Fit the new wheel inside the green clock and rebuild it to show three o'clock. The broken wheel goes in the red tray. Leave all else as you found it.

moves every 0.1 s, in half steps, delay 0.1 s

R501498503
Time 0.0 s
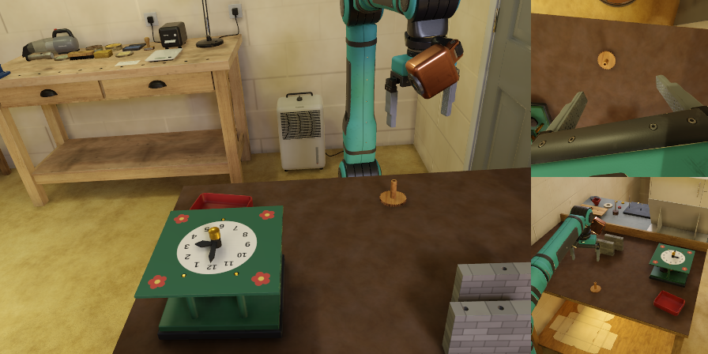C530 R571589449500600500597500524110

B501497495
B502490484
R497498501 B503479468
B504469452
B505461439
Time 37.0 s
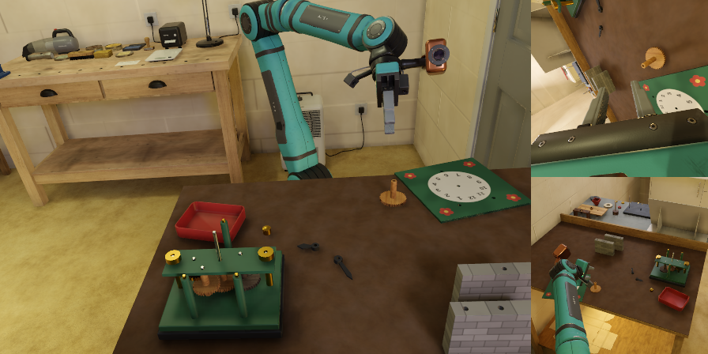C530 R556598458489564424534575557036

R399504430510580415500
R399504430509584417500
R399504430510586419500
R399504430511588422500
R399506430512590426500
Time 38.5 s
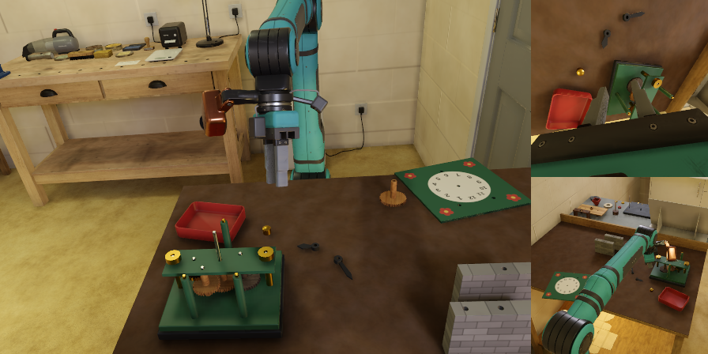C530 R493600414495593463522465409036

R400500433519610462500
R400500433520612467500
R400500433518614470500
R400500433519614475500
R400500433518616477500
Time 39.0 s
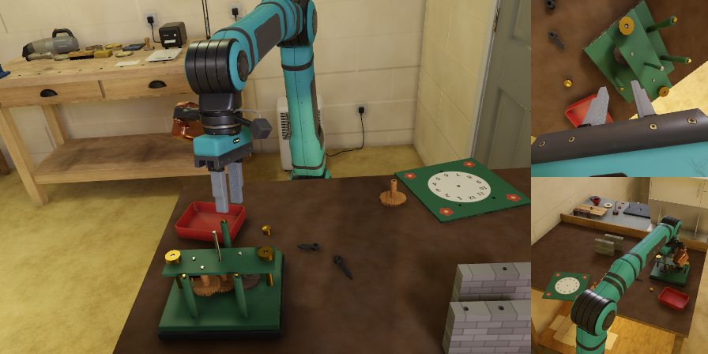C530 R472600400497598479442481421036

R403504436520616479500
R410512440520616484500
R430528456521608488500
R453544471519596494500
R477538488512568496500
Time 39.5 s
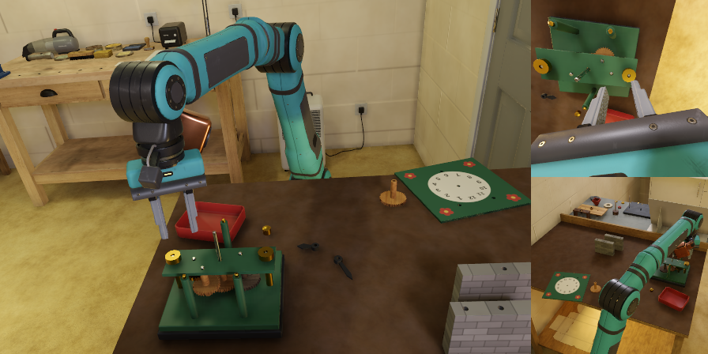C530 R454603388499600496401499487036

R492522497507538498500
R499506502
R502500501
hold
hold
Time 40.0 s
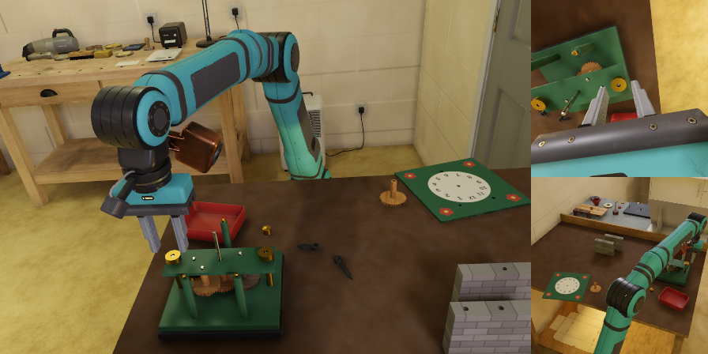C530 R452607387500600500401500510036

hold
hold
R503496503
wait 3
R502512501
R502528501
R502536501
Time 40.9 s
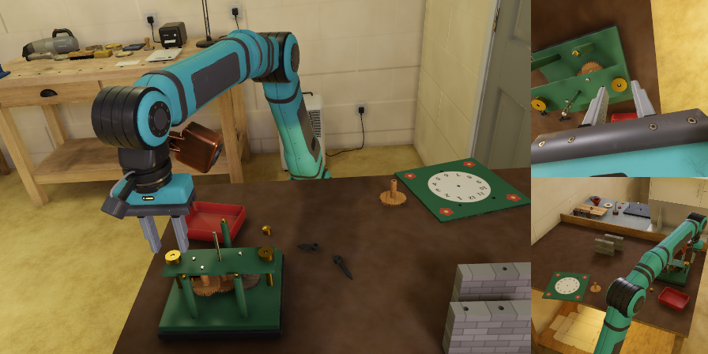C530 R452608387500600500401500510036

R502530501
R503518503
hold
hold
R502498501499500502463
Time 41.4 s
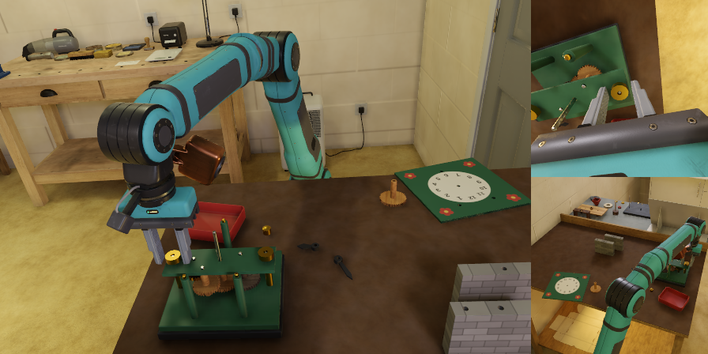C530 R452614387500600500401500510036

hold
hold
hold
hold
hold
R502496501498456499500
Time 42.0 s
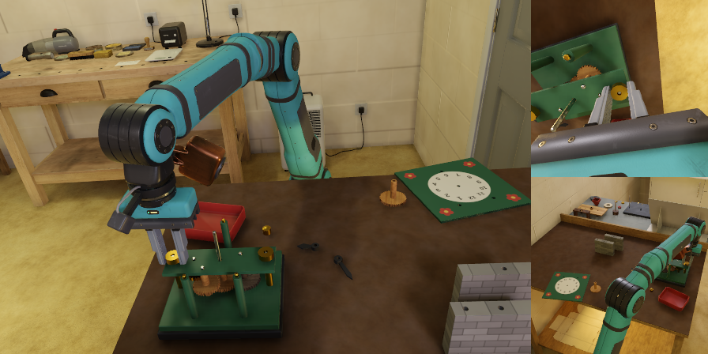C530 R452614387500600500401500510024

R502496501498410499500
R502496501500372500500
R502496501500362500500
R502496501500360500500
R502496501500360500500
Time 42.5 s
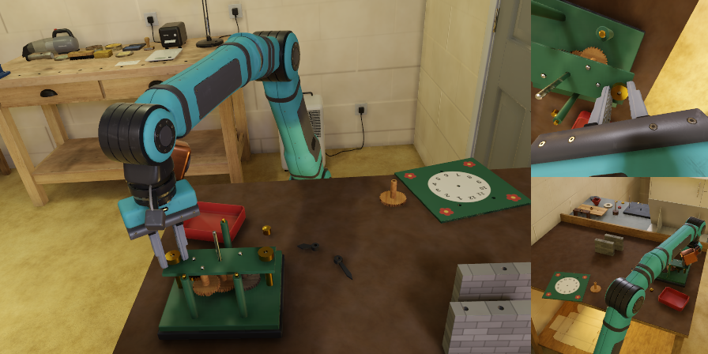C530 R452614387500600500422500437024

R502496501500358500500
R502496501500358500500
R504496501500358500500
R504496501500358500500
R504496501500358500500
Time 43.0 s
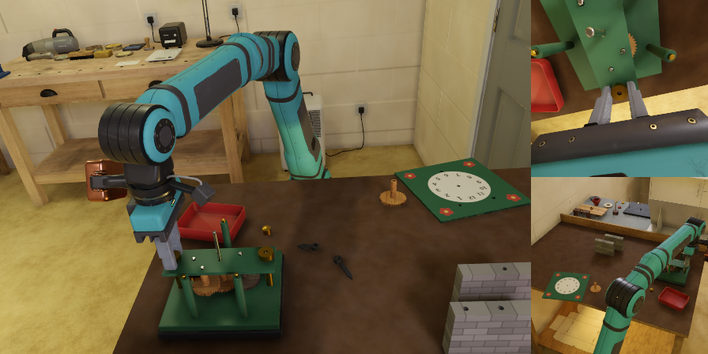C530 R452614387500600500511500401024

R504496501500358500500
R504496501500358500500
R501496503500358500500
R501496503500360500500
R501496503500360500500
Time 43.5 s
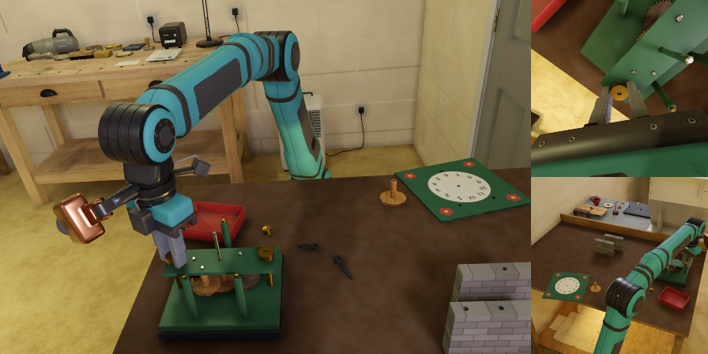C530 R452614386500600500590500457024

R503496503500360500500
R504496501500360500500
R504496501500360500500
R501496503500360500500
R501496503500358500500
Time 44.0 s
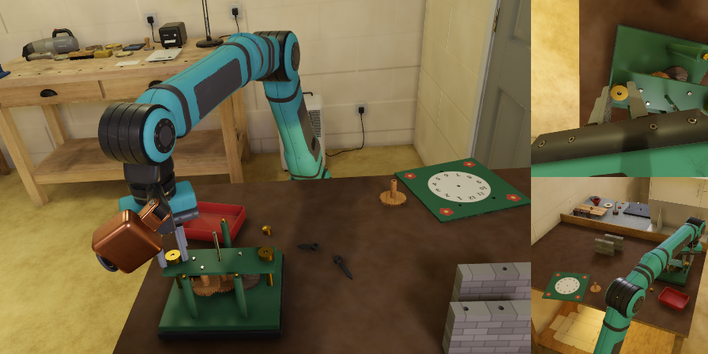C530 R452614387500600500579500561024

R501496503500358500500
R501496503500360500500
R501496503500360500500
R502496501500360500500
R502496501500360500500
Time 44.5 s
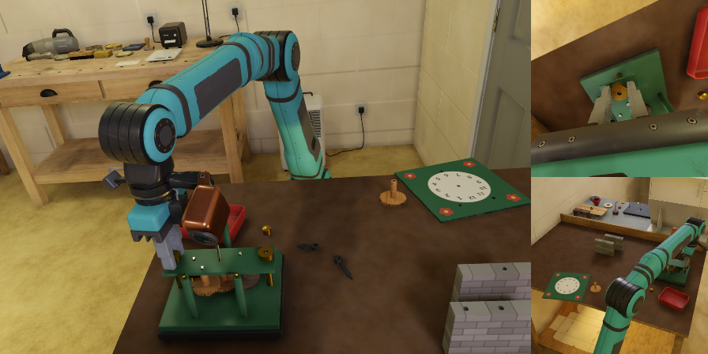C530 R452613387500600500500500600024

R502496501500360500500
R502496501500360500500
R502496501500380500500
R502496501500422500500
hold
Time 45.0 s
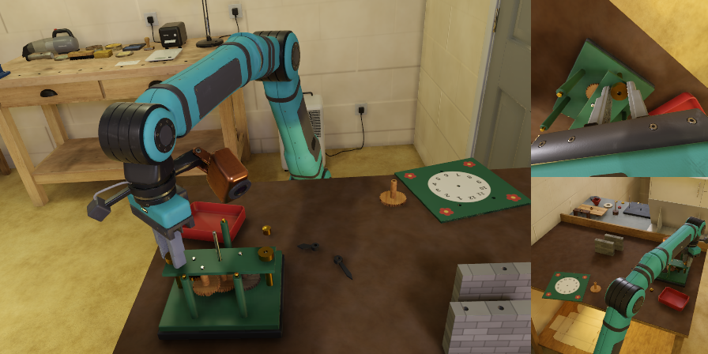C530 R452613387500600500422500562024

R502496501500488500500
hold
hold
R502496501500546500510
R501496503500592500507
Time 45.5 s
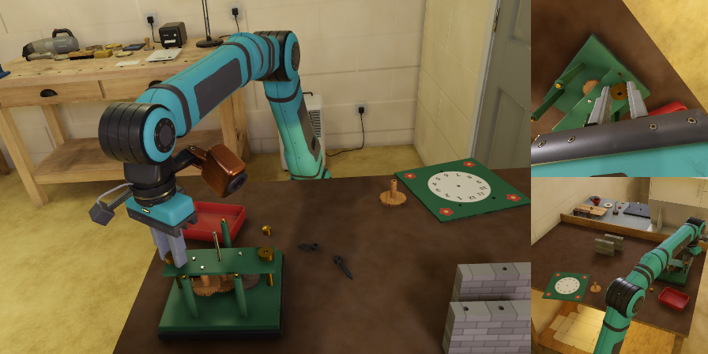C530 R452613387500600500421500561028

R501496503500630500500
R501498503500640500500
R501498503500642500500
R502498501500642500500
R502498501500642500500
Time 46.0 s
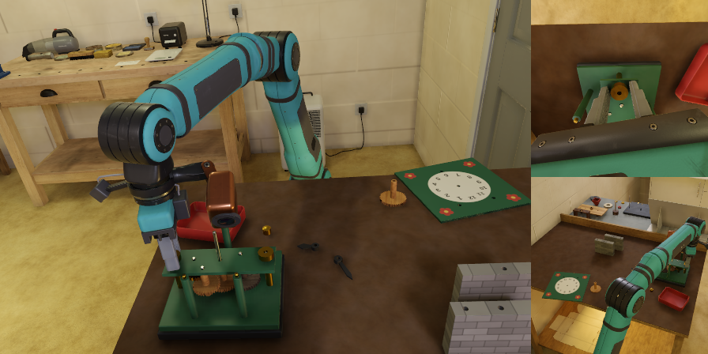C530 R452613387500600501505499600031

R501498503499642502500
R501498503499642502500
R503496503499642502500
R504496501497642501500
R502496501497642501500
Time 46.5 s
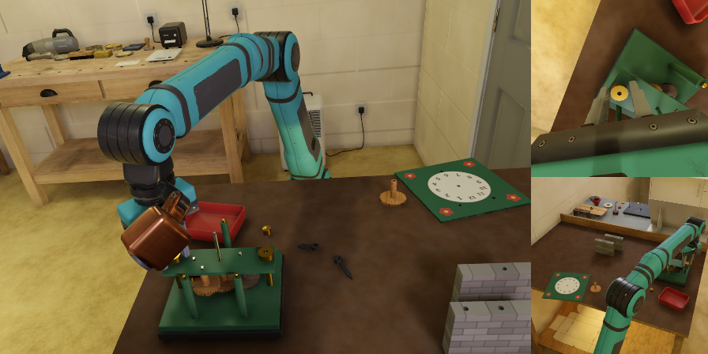C530 R452613387500600501588500548031

R501498503499642502500
R501498503500642500500
R501498503500642500500
R502498501500642500500
R502496501499642502500
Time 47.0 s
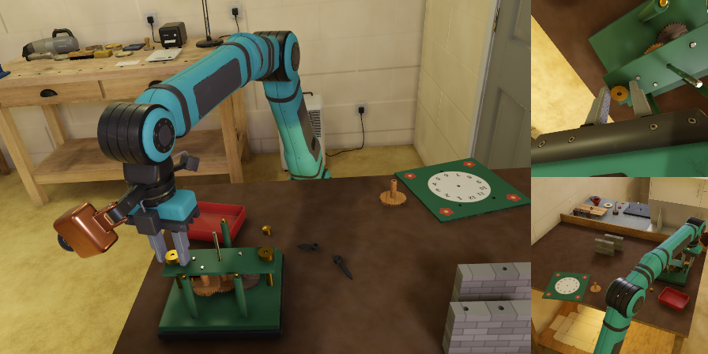C530 R452613387501600500587499450031

R502496501502642501500
R501496503502642501500
R501498503500642500500
R501498503500642500500
R501498503500642500500
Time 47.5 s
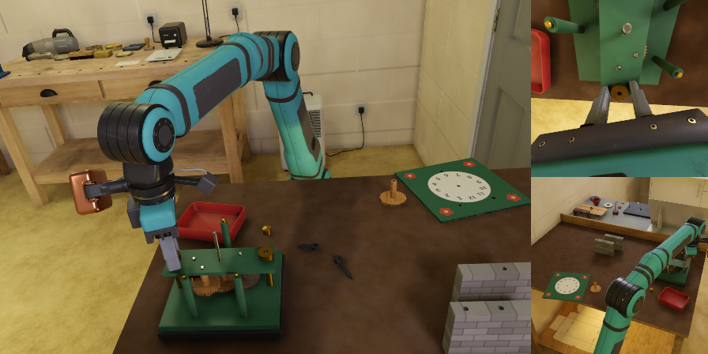C530 R452613387500600500503500400031

R502496501502642501500
R502496501502642501500
R502496501502642501500
R501498503500640500483
R501498503500612500500
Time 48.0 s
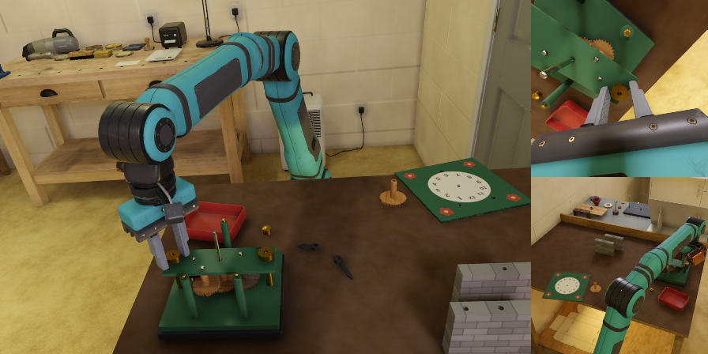C530 R452613387500600500417500445025

R501498503500570500500
hold
hold
R501498503500472500500
R501498503500428500500
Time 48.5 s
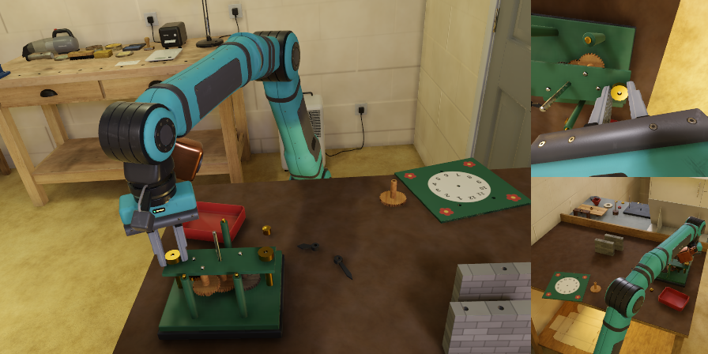C530 R452613387500600500406500466024

R501498503500388500500
R501498503500366500500
R501498503500360500500
R501498503500358500500
R501498503500358500500
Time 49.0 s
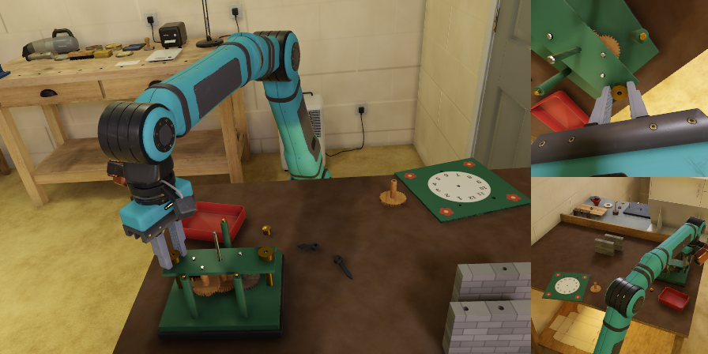C530 R452613387500600500463500407024

R501498503500358500500
R501498503500358500500
R501498503500358500500
R501498503500358500500
R501498503500358500500
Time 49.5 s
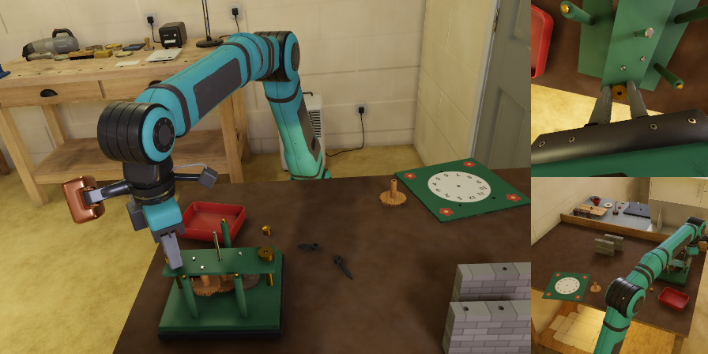C530 R452613387500600500560500420024

R501498503500358500500
R501498503500358500500
R501498503498358499500
R502498501498358499500
R502498501498358499500
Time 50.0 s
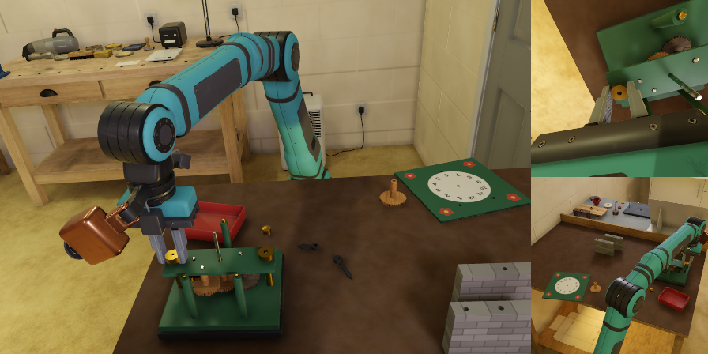C530 R452613387500600500600500509024

R501498503500358500500
R501498503500358500500
R501498503500358500500
R501498503500358500500
R501498503500358500500
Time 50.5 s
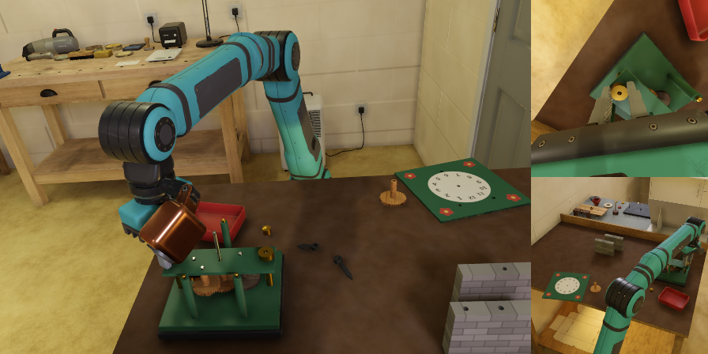C530 R452613387500600500545500590024

R501498503500358500500
R503498503500358500500
R503498503500358500500
R503498503502358501500
R503498503502372501500
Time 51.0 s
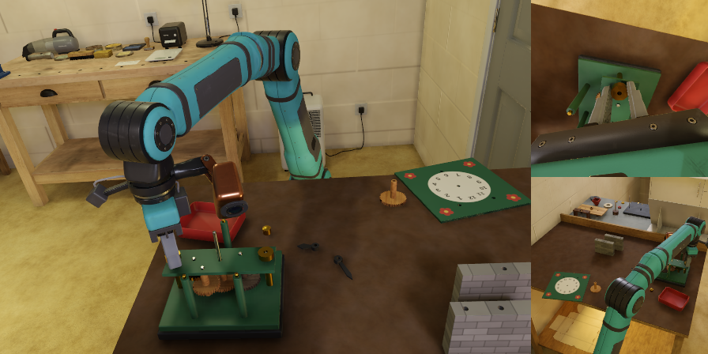C530 R452613387500600499447500585024

R501498503502412501500
hold
hold
R501498503500496500500
hold
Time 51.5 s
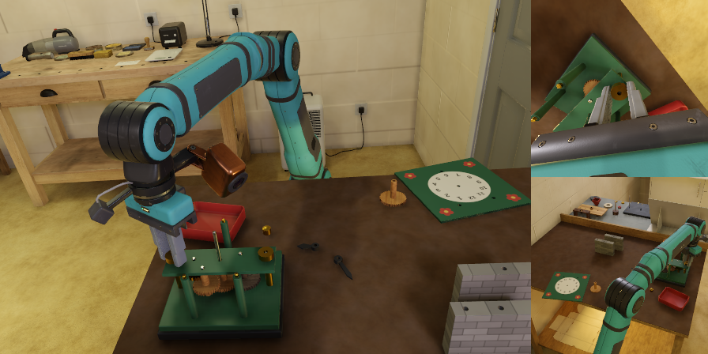C530 R452613387500600500419500559024

hold
R503498503500544500510
R503498503500590500508
R503498503500628500500
R502498501500640500500
